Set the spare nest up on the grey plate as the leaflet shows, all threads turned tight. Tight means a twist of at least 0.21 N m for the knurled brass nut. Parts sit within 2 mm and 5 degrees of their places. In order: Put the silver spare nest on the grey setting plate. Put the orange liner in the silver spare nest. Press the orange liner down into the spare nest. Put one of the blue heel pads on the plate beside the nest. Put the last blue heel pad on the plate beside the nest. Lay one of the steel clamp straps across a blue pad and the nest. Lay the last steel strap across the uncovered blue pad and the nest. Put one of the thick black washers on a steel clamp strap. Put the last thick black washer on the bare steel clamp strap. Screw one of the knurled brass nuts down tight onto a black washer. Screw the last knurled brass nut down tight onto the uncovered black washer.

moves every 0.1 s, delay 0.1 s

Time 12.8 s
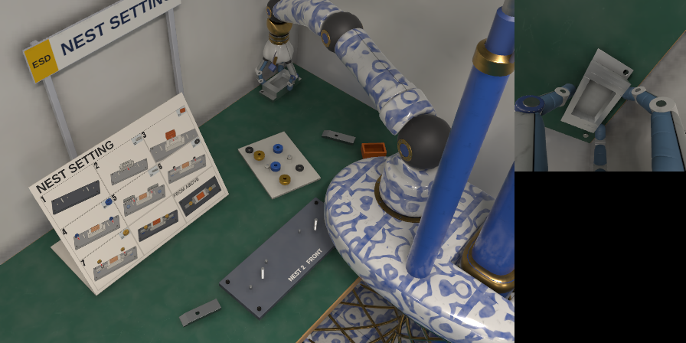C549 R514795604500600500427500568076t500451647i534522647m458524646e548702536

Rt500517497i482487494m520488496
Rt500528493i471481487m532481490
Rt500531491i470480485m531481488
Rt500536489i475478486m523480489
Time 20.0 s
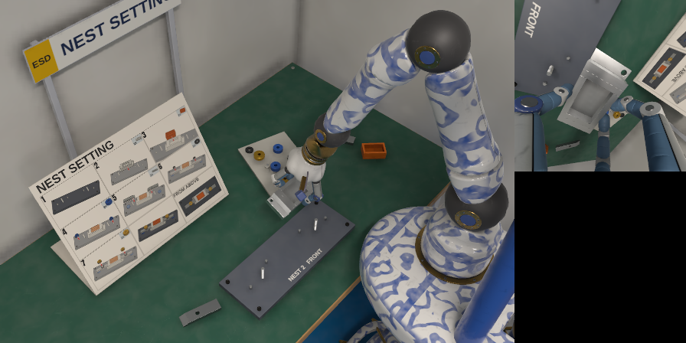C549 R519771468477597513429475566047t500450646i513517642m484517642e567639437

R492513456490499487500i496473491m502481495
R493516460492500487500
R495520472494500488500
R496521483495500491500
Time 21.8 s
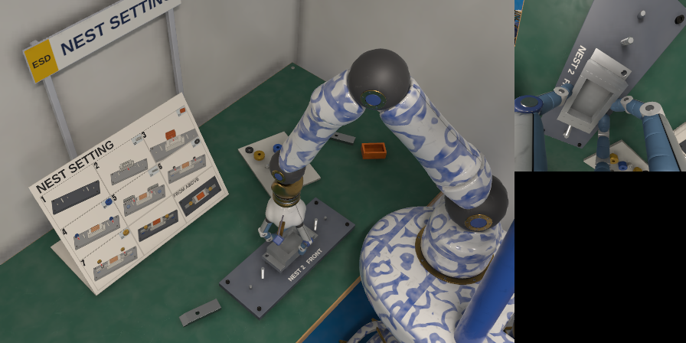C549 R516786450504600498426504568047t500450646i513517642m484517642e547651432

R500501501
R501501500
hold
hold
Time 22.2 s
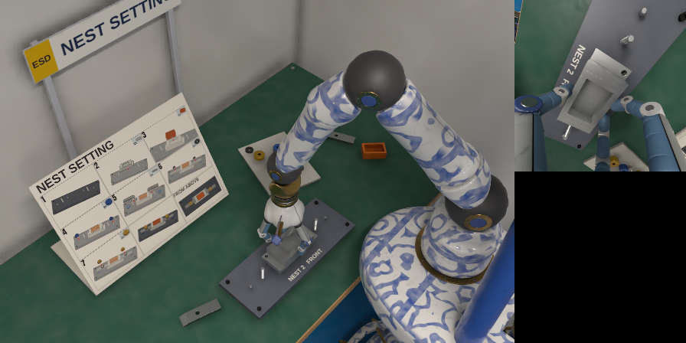C549 R516787450504600498426504568047t500450646i513517642m484517642e546652433

R500498500500500499500m501479494
hold
hold
R500500500
R499501500
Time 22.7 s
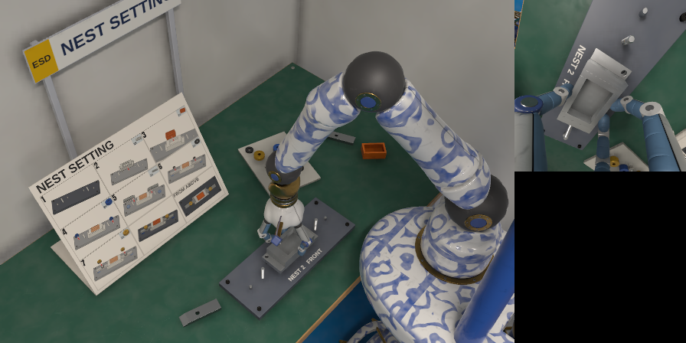C549 R516787450505600498427505568047t500449647i513517642m483516642e546652433

R499502500i497475492
R500503500
R501503500
R500503500
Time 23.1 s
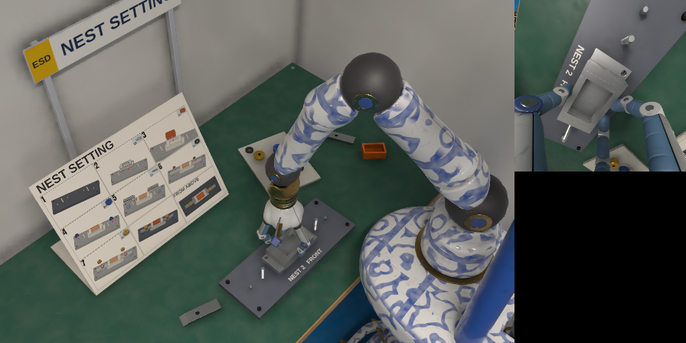C549 R516789450505600498427505568047t500449647i513517642m483516642e545653433

R500503500
R500503500
R500502500
hold
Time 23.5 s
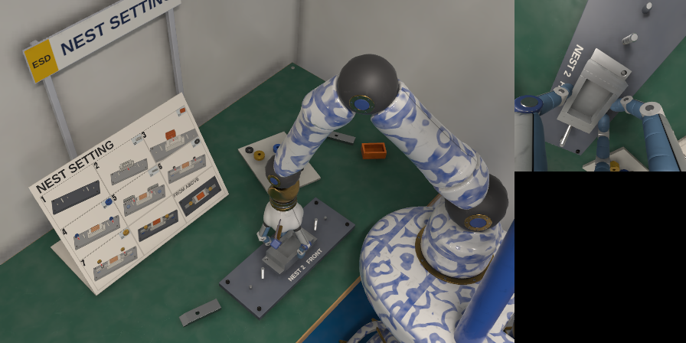C549 R516791450505600498427505568047t500449647i513517642m483516642e544654434

hold
R501500500500501500500t500529494i496482494m503486496
Rt500510499i498495499m501496499
R500499500t500499500i501500500m499500500
Rt500499500i501500500m499500500
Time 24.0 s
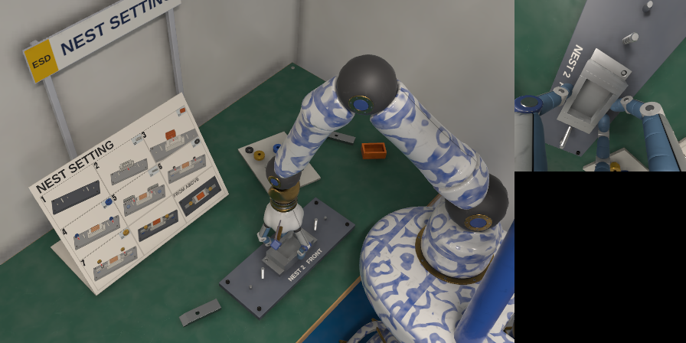C549 R516791450505600498427505568048t500449647i513517642m483517642e544654434

Rt500499500i502500500m498500500
Rt500499500i503501500m497501500
Rt500495500i509503502m491503502
Rt500489500i525510504m475510504
Rt500485500i535512504m470511504
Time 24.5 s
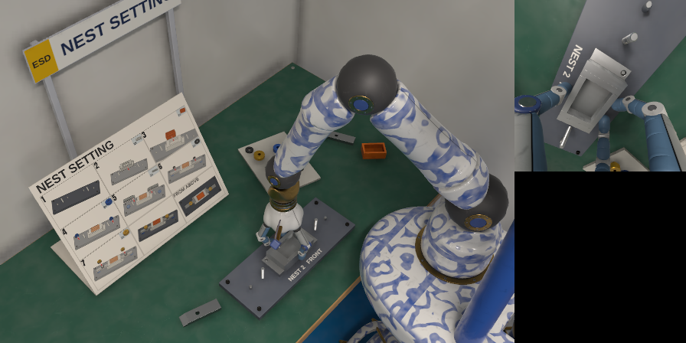C549 R516791450505600498427505568059t500444647i518520643m478519643e544654434

Rt500491500i528508503
Rt500498500
Rt500503500m495501500
R500499500t500504500
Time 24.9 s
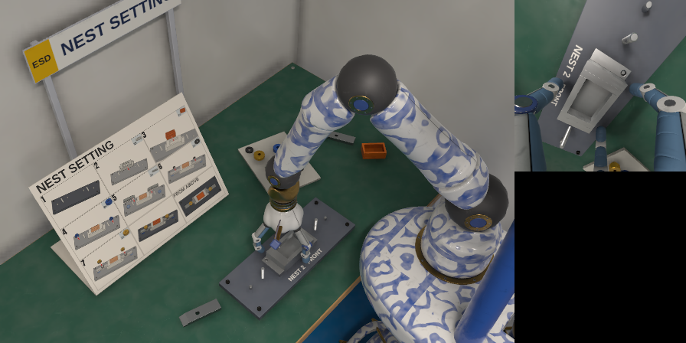C549 R516791450505600498427505568104t500434647i549529647m451529647e544654434

R500495500t500505500
R501488500500499501500t500505500
R501480502502498504500t500505500i501500500
R501475508503497508500t500505500i497498500m503498500
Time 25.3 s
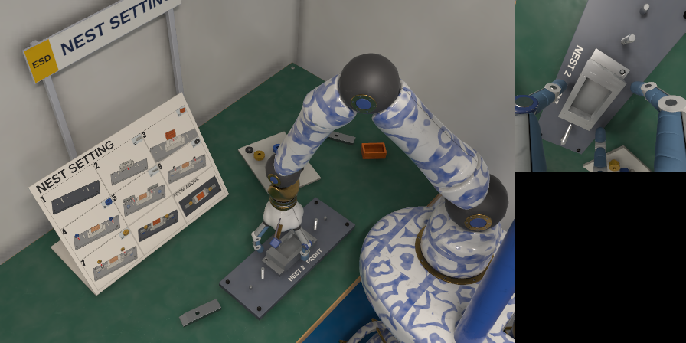C549 R516786451502600499426502567101t500440647i549529647m450529647e547651433

R500474520505496511500t500510500i492495500m508495500
R500477533507495513500t500511500i490494500m510494500
R502482541510493513500t500510500i490494500m510494500
R505485545512492512500t500507500i491495500m509495500
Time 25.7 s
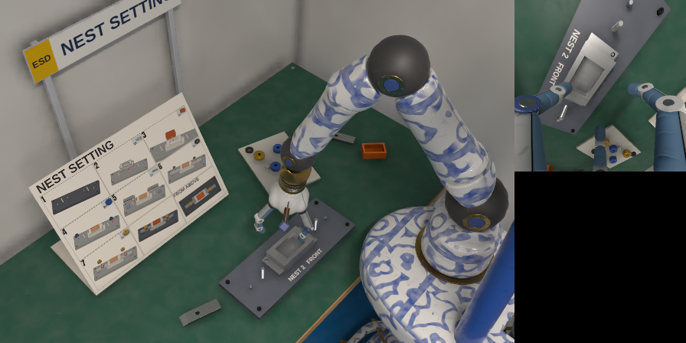C549 R515778460487599506423486562083t500450647i542525647m458524647e559643437

R508487545513492511500t500506500i496497500m504498500
R511489544514493510500i496498500m504498500
R515491543516494509500t500505500
R517492541517494507500t500504499i494497499m506497499
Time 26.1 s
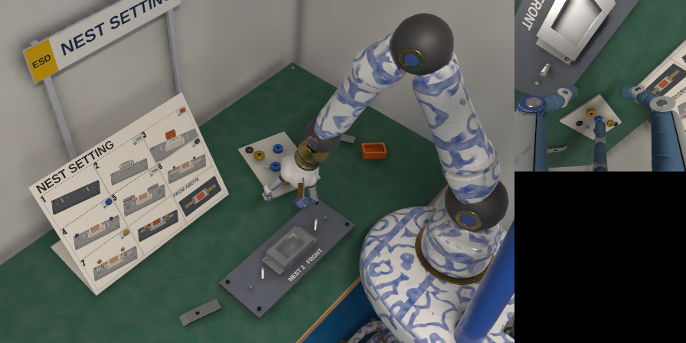C549 R518773479470593521421464549069t500456647i536521647m464521647e568641446

R519493541517494505500t500501500i499499500m501499500
R522495540516495502500t500501500
R524496539515496499500t500501500
R526497537514496497500
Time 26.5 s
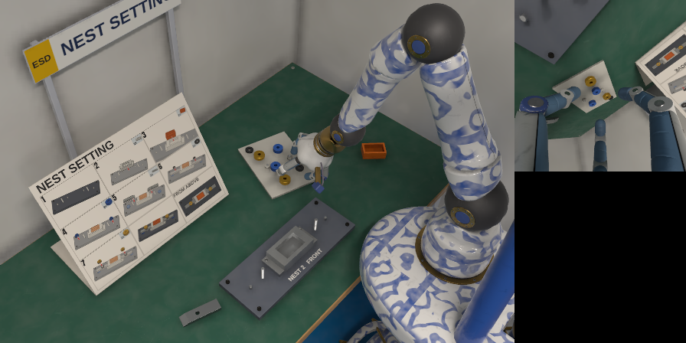C549 R526770497462584538420449532063t500459647i534520647m466520647e571641451

R528498535513496495500t500501500
R530499535511496493500
R531500533506496490500
R532502532501496487500
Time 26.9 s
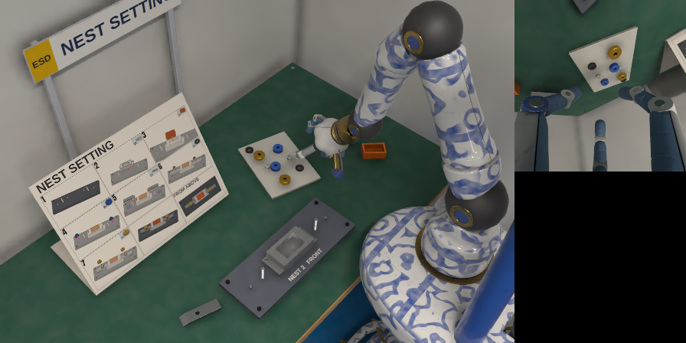C549 R537769512465580549414451518063t500460646i534520647m466520647e572643455

R534503530497496485500
R536505528494495483500
R539506526491495484500
R541507524489495485500
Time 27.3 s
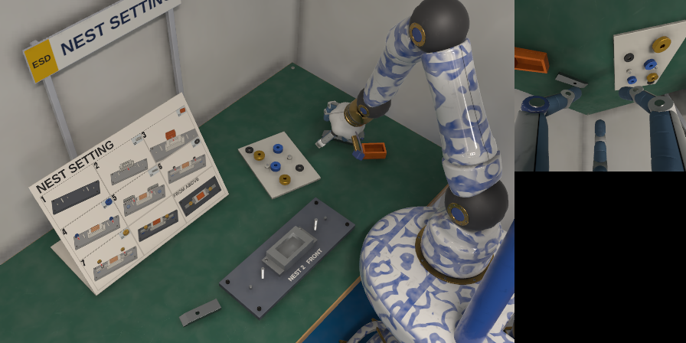C549 R551771524480588543405472513063t500460646i534520647m466520647e579644462

R543508521489494487500
R542509517488493489500
R542512513487493491500e537514526
R540514510486493492500e531517524
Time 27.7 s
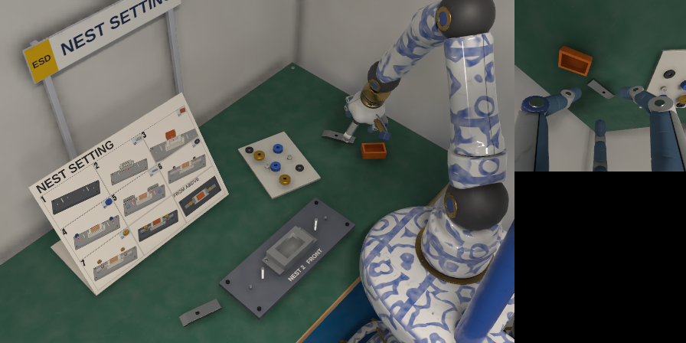C549 R569775531493596526401491507063t500460646i534520647m465520647e595648474

R533516505486493494500
R525516502486494495500
R516515501488496497500
R509513501491497498500
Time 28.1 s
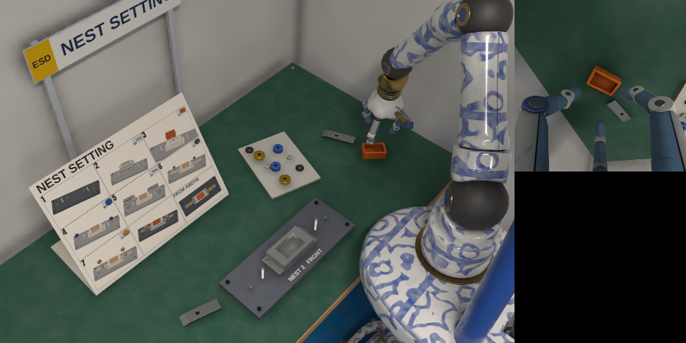C549 R582782533500600504400500497063t500460646i534520647m465520647e604656483

R504508500
R502505499
hold
R500501500
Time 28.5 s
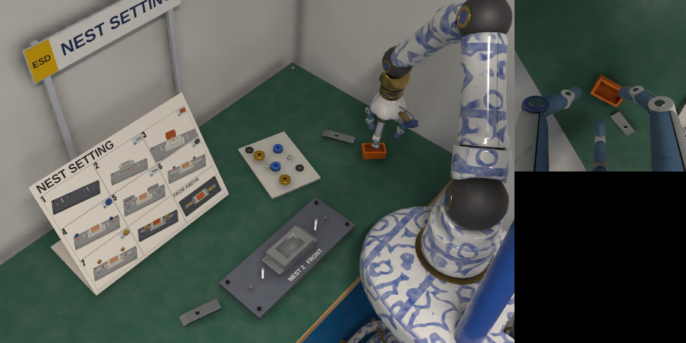C549 R583785533500600500400500496063t500460646i534520647m465520647e605659486

hold
hold
R498504499
R496509498
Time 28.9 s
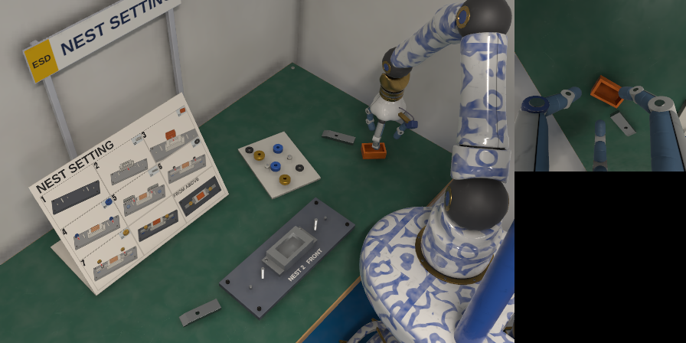C549 R583786533500600500400500496063t500460646i534520647m465520647e605659486

R495512497499501500500
R496512497
R497512498
R498512498
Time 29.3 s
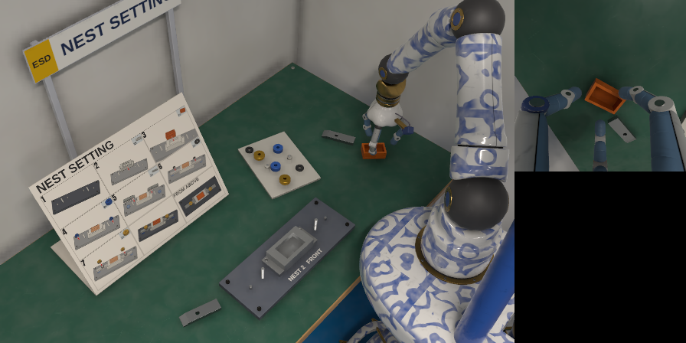C549 R581791531500600499400500497063t500460646i534520647m465520647e603662489

R499511499
R500510499
R500507500
R500504501
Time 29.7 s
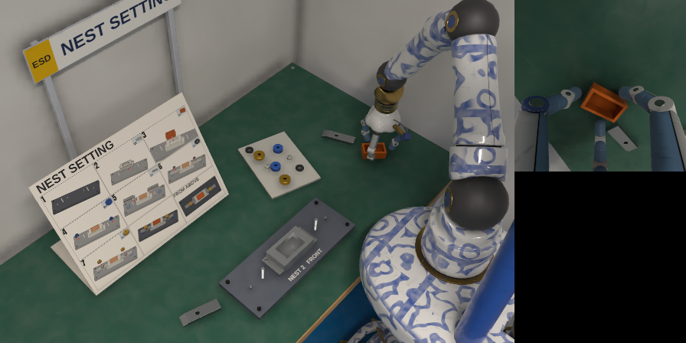C549 R581795531501600499400500497063t500460646i534520647m465520647e602664490

R500502500
hold
hold
Rt500503500i497498500m503499500
Rt500505500i495497500m505497500
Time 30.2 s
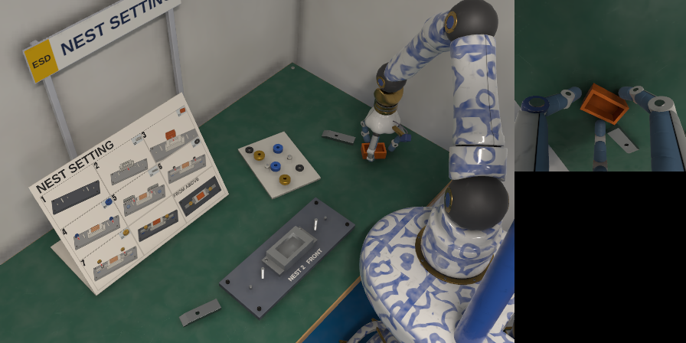C549 R581796531500600499400500497063t500461646i534520647m466520647e602665491

hold
Rt500505500i495497500m505497500
Rt500505500i495497500m505497500
Rt500505500i495497500m505497500
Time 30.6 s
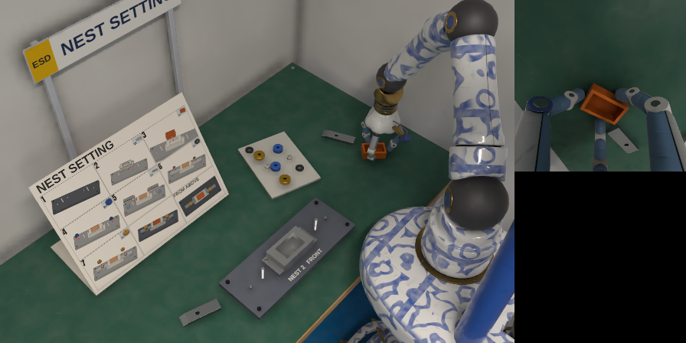C549 R581796531501600499400500497049t500467646i528516647m472516647e602665491

Rt500505500i495497500m505497500
Rt500505500i495497500m505497500
Rt500505498i492496497m508496497
Rt500511496i484491493m515492493
Rt500516493i478488489m521488489
hold
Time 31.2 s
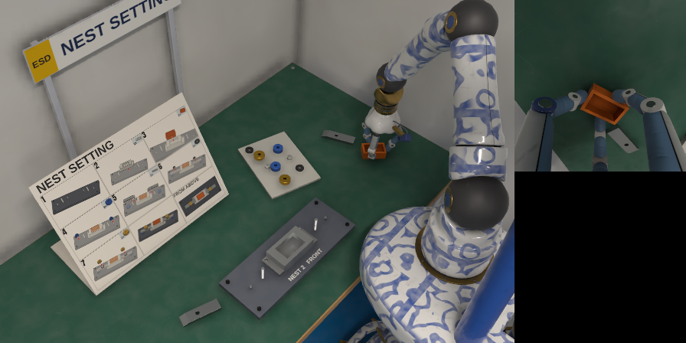C549 R581796531500600499400500497041t500471646i525514647m475514646e602665491

hold
R500495500m520490491
R500490500501500500500t500514495
R498482500504499501500
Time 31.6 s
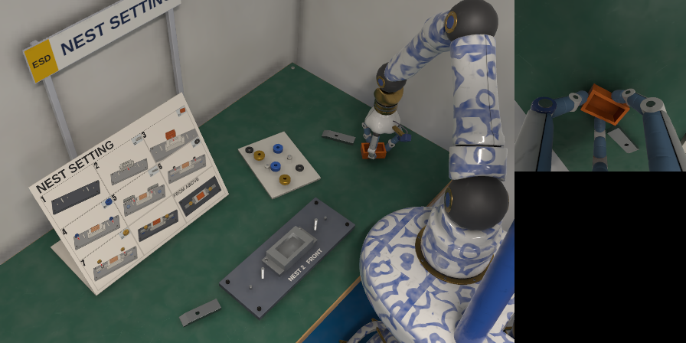C549 R581794531501600500400501497040t500472646i525513646m475513646e602664490

R495475500508497502500
R486469500511496502500
R475467500513494503500
R465470498515493504500
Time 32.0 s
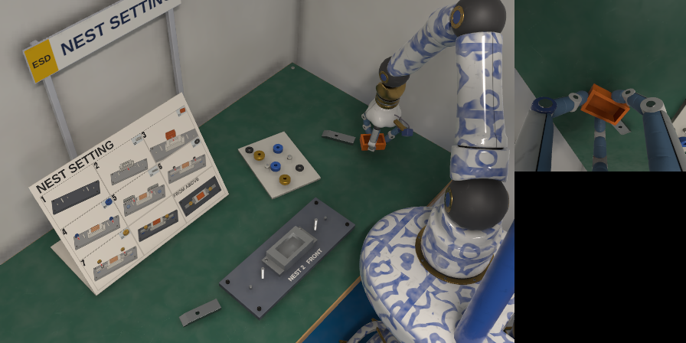C549 R575782532497599514400498491040t500472646i525513646m475513646e599653480

R461476495515492505500
R458481489514492505500
R458485485514492506500
R459489480514492507500
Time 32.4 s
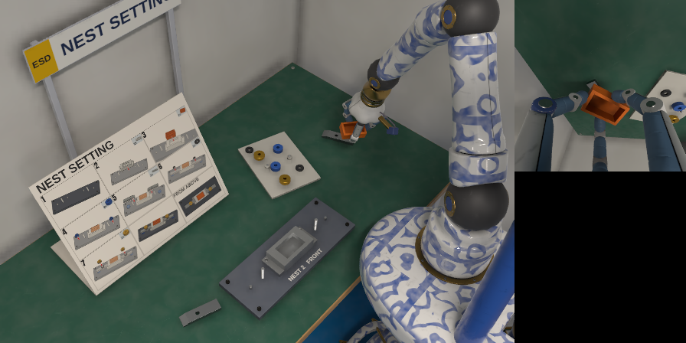C549 R559774528487593534402494479040t500472646i525513646m475514646e586646468

R460491476513491508500
R461492472513491509500
R463492470513491509500
R466494469509491508500
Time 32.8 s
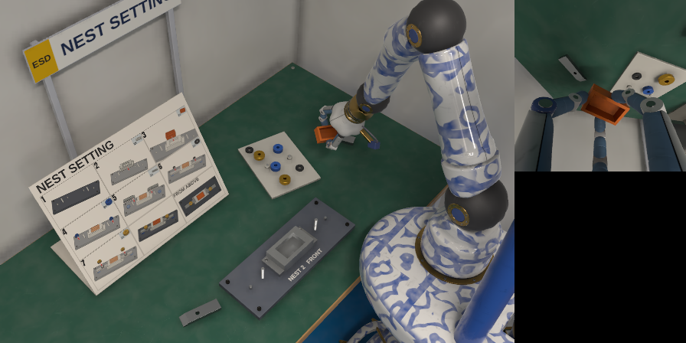C549 R545770519473584546406487467040t500472646i525513646m475514646e568644454

R469496468505491506500
R471498465500491502500
R472499463496491499500
R474500462493491498500i478490490m520491491
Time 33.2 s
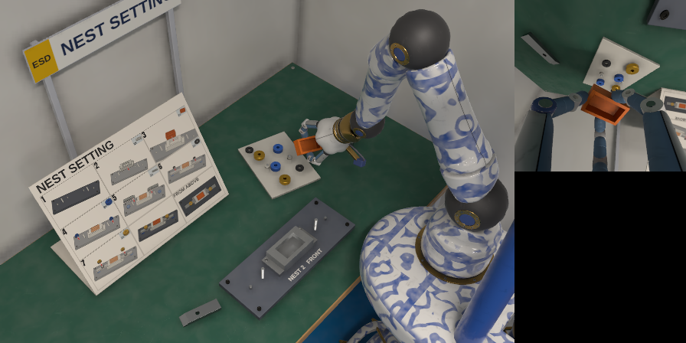C549 R532768505462580546412484455040t500472646i525513646m475514646e565642446

R477501462493491497500
R480502460493491496500
R482503458492491495500
R485504457491491493500
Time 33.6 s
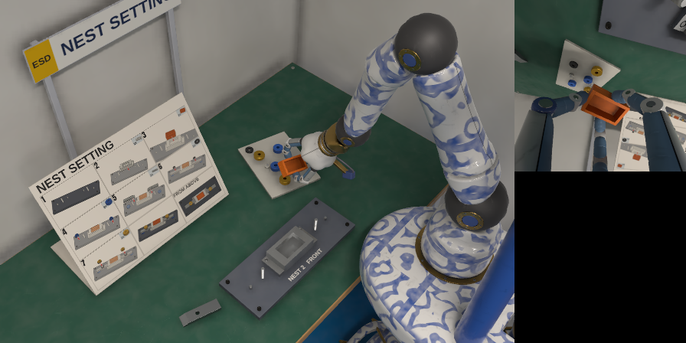C549 R523769489461586534417484446040t500472646i524514646m475514646e567640441

R487505457490491490500
R490506456490491489500
R494507457490491488500
R497509457491491487500
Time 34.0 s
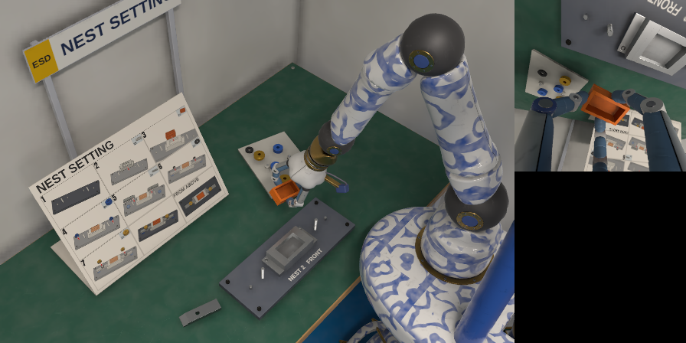C549 R519772470471594518422487438040t500472646i524514646m475514646e569639441

R500512459491492486500
R501513465492493486500
R503513473493494486500
R503512482494495488500t500513495i478490489m521492491
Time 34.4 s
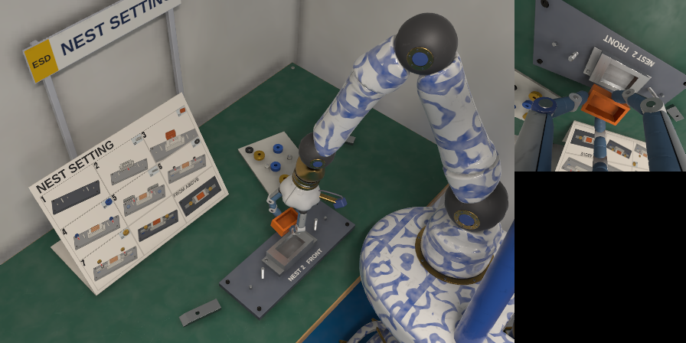C549 R520776454489599505428495431040t500472646i524514646m475514646e564642444

R502511489495496491500
R501508495497498495500
R500505498
R500503499
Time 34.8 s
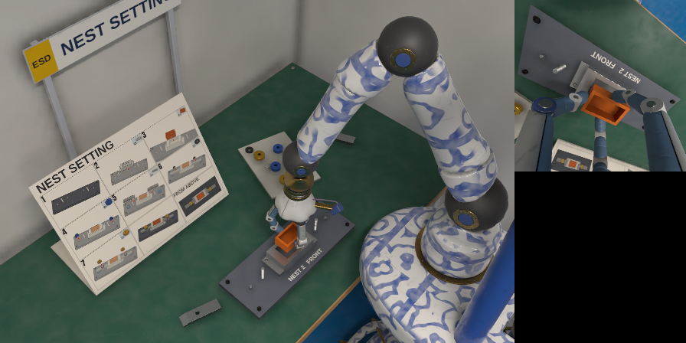C549 R521781449500600499431500428040t500472646i524514646m476514646e560646447

R500501500500500500500
hold
hold
R500500500
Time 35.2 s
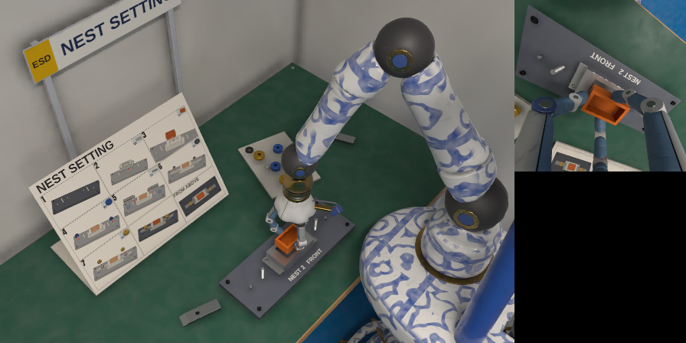C549 R521781449500600499431500428040t500472646i524514646m476514646e559646447

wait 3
R501503500501500499500
R501506499501501499500
R501507499501501499500
R501506499
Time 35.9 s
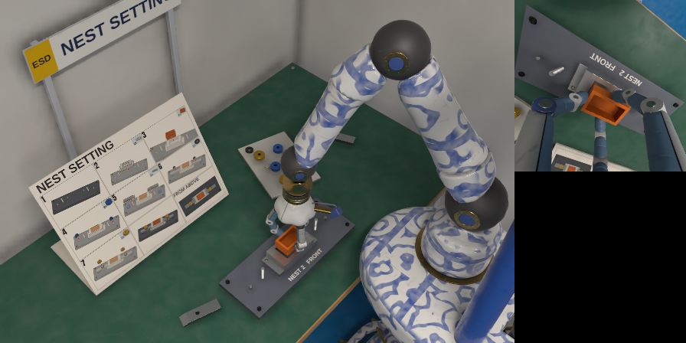C549 R521783449501600500430501428040t500472646i524514646m476514646e557647446

R500505500
R500504500i477491489m521492491
R500504500
R501505500
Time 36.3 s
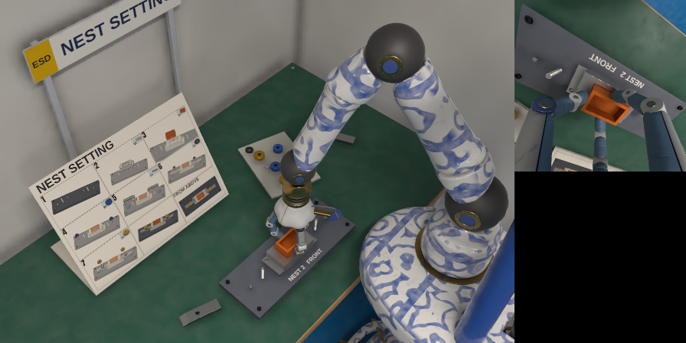C549 R521785449501600501430501428040t500472645i524514646m475514646e556648446

R500506500
R500506500
R500506500
R500506500
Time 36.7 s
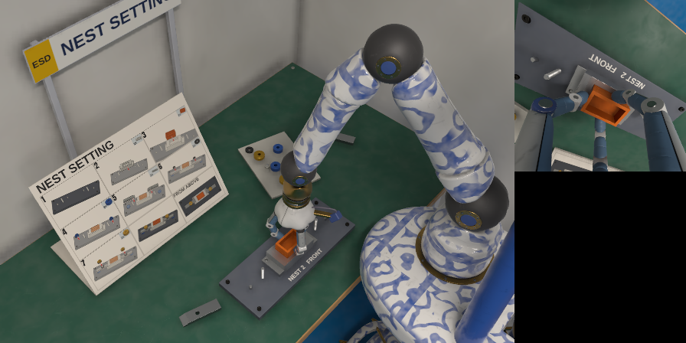C549 R521786449501600501430501428040t500472645i524514646m475514646e555649446

R500505500500500499500i478492490m521493491
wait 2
R500503500t500517493i473488486m527489487
R500501500t500518492i473487486m527488487
Rt500506498i490495497m510496497
Rt500499500i501500500m499500500
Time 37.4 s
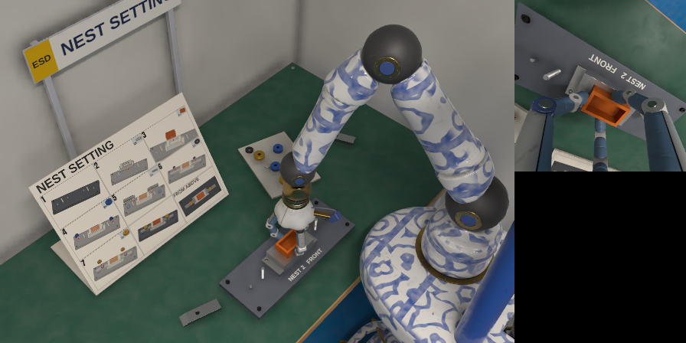C549 R521786449502600500430502429040t500472645i525514645m475514645e555649447

Rt500498500i501501500m499501500
Rt500498500i501501500m499501500
Rt500498500i501502500m499502500
Rt500497500i502502500m498502500
Rt500498500
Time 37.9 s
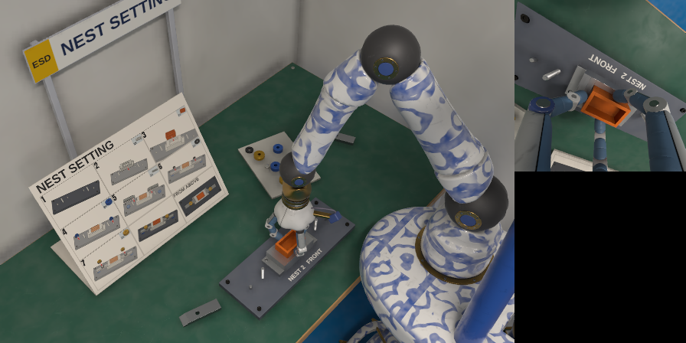C549 R521786449502600501430502428048t500468645i528516646m472516646e554649446

R500499500t500498500m498501500
R500496500t500492501i507504501m493504501
R500492499t500490501i508505501m492505501
R500489499500499501500i508505501
R498488497500498502500m496503500
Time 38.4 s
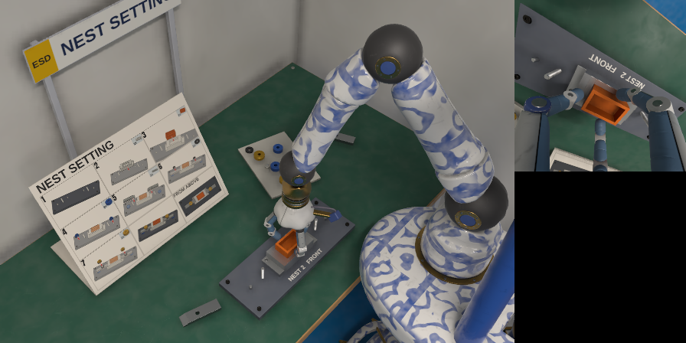C549 R521784449502600501430502428062t500460646i534519647m466520647e556647446

R491491490t500498500m498501500
R485494484
R482498481
R482501481
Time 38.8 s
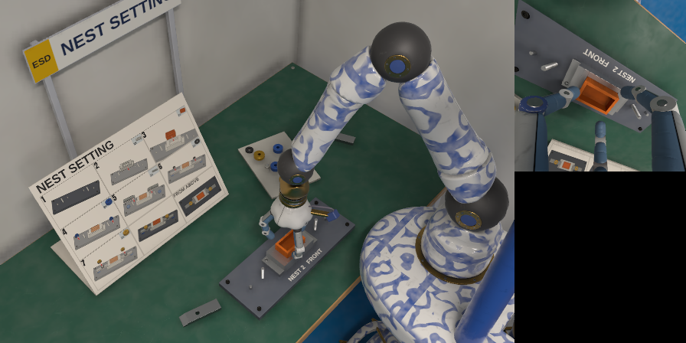C549 R517781444500600501431501427069t500458646i537521647m464521647e556647443

R486506485
R490509490
R495509495
R498507499
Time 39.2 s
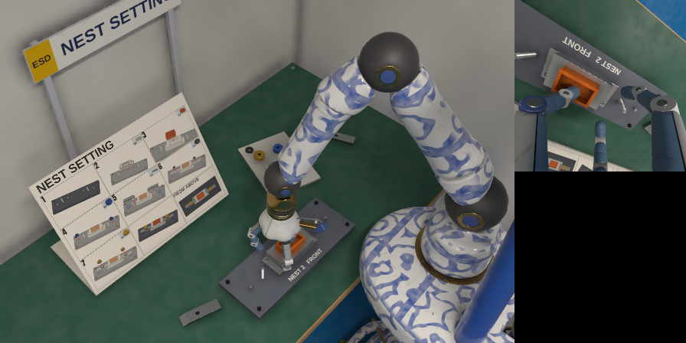C549 R512784439501600501431501427069t500457646i537521647m463521647e551650441

R500507500
R501507500
R500507500
R500507500
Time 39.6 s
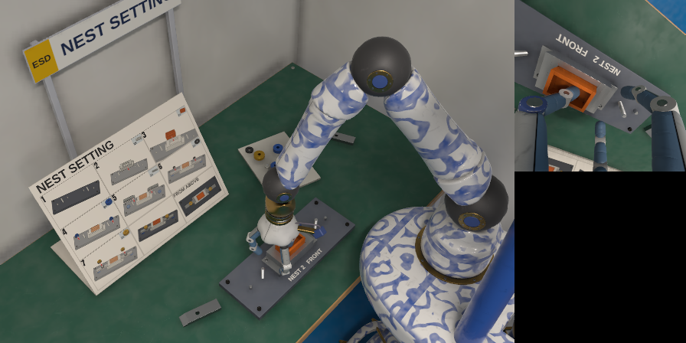C549 R512787439501600501431501427069t500457646i537521647m463521647e549651440

R500509500
R500511500
R500512500t500499502
R500513500
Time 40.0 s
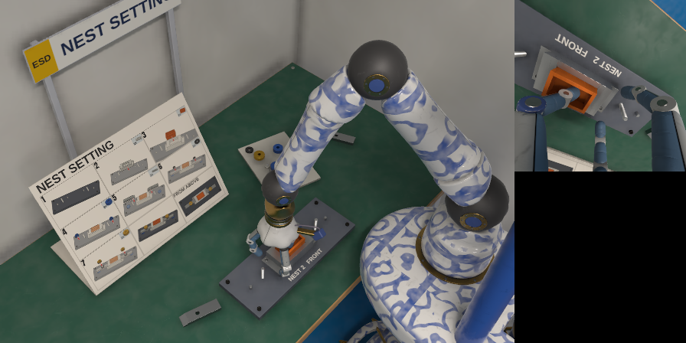C549 R512788439501600502431503427068t500458645i537521647m463521647e547652439

R500513500t500498502
R500514500
R500514500t500498502
R500514500t500498503
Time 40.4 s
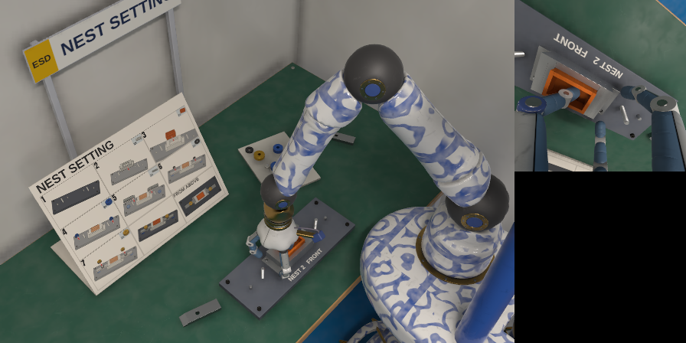C549 R512789439503600504431505427068t500458645i537521647m463521647e546653438

Rt500497503
hold
hold
R500509500t500497503
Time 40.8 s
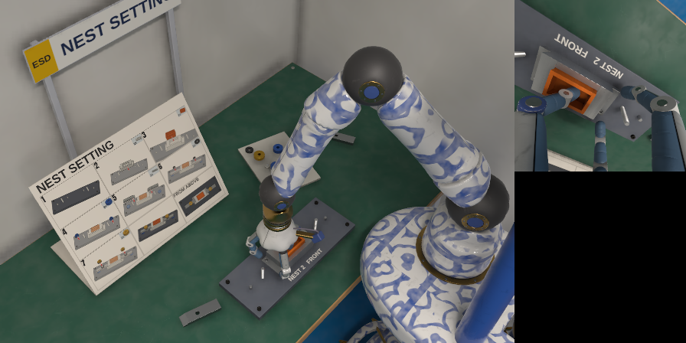C549 R512789439503600505432506427068t500458646i537521647m463521647e546653438

R500503500t500496504
R501494501e510494509
R501484503496500504500t500497502e517488509
R502473511496500507500t500500499e528481514
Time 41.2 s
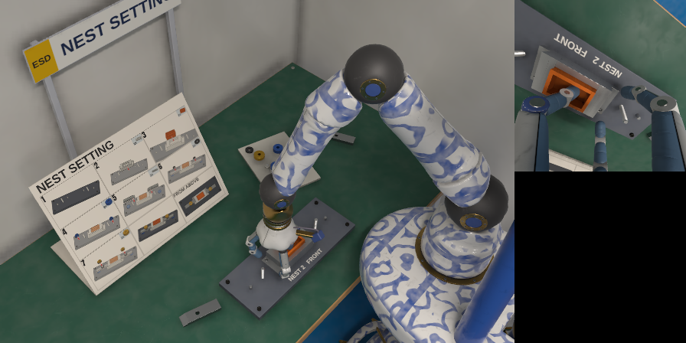C549 R512787439502600502432503427071t500455649i537521647m463521647e549651439

R503469522496500510500t500509498i498498500m502499500e537478519
R504473534497500514500t500513498i493496500m507496500e541482525
R504479541498499517500t500514498i490494500m510494500e542487530
R505484545499500518500t500508499i490494500m510494500
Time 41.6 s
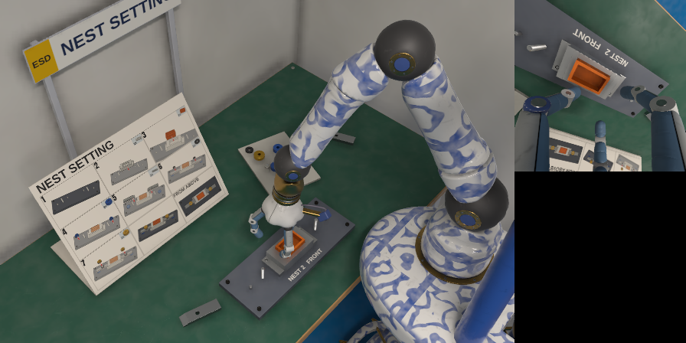C549 R512776449486599498432489427059t500464647i534519647m467519647e565643449

R505487546500500518500t500505500i495497500m504497500
R505489547502501519500t500502500
R505491547504501519500t500508498i492495497m508496497
R506493546505501519500t500501500i498499500m502499500
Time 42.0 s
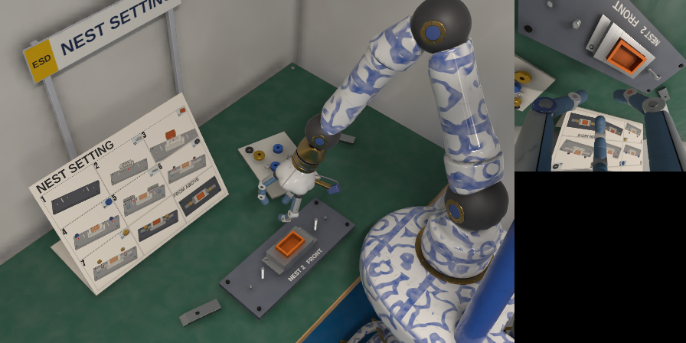C549 R512770470457590499439470427042t500472647i526515646m474515646e582644464

R505494546506501518500t500499500
R505496546507502514500
R504498545507503509500
R503501545506503501500i501501500
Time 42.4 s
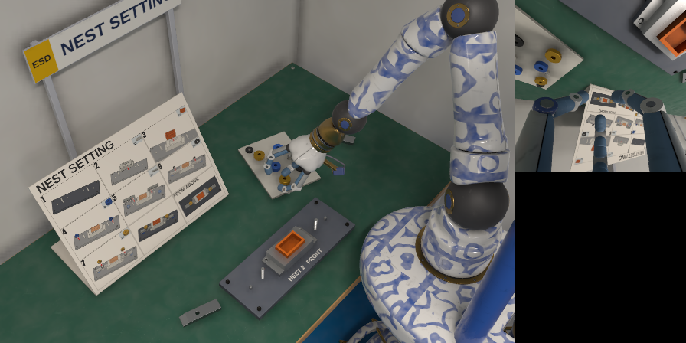C549 R513768486441580506444464425041t500471647i524514647m476514646e595649476

R503503545504502494500
R501505545502502488500
R501507545501502483500
R500509544499502481500
